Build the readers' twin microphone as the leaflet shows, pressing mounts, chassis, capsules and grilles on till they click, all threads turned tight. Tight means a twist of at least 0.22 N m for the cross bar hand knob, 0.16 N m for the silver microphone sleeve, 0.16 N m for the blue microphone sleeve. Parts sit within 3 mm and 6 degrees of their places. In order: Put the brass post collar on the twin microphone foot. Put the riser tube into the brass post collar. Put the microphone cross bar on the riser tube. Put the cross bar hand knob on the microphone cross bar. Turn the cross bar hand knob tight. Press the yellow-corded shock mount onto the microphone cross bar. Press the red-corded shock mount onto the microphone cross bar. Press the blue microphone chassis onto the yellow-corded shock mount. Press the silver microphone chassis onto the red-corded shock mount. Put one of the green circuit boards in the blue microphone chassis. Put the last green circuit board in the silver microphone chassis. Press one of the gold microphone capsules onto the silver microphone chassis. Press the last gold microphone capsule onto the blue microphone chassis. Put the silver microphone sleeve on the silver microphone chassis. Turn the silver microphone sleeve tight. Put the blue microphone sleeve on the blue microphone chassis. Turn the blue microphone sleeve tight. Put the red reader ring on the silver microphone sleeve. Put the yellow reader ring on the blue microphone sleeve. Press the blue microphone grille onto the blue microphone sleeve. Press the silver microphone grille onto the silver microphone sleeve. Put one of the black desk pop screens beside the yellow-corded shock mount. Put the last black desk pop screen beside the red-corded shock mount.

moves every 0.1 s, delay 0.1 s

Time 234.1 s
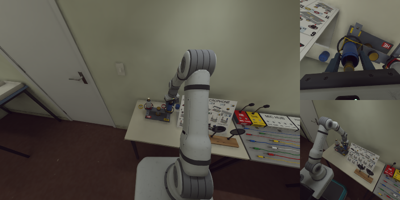C546 R541669394500600500404500470050e539540332

hold
R500489500
R500478500
R500471500500499500500
R499473502500496500500
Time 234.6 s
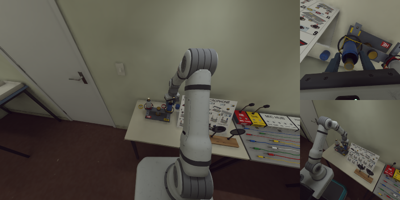C546 R541664394500600500404500470050e539537329

R497480511500486500500
R494487520500475500500
R491493529500468500500
R489498534500465499504
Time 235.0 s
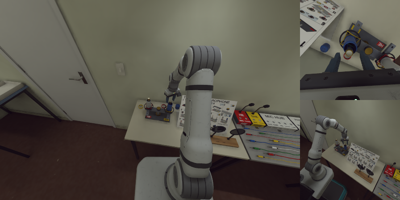C546 R539656400500600500415500448050e538537329

R489503533500464499500
R490509529500465500506
R491515524500465500500
R492520519500465500500
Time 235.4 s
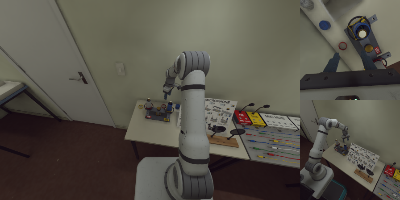C546 R535658412500600500450500413056e536546338

R493524514500464500500
R495526510501464500504
R496527507501464500500
R497527506500465500500
